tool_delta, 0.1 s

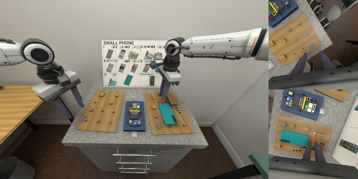R 159 371 388, 0 100 0, -14 0 99, 14. L -268 351 275, 0 100 0, -45 0 -89, 56. Base. Head 0 40. Camera 418, 0 64 77, 100 0 0

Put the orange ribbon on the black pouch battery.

R503500503 L500500500 B500500500 E501500
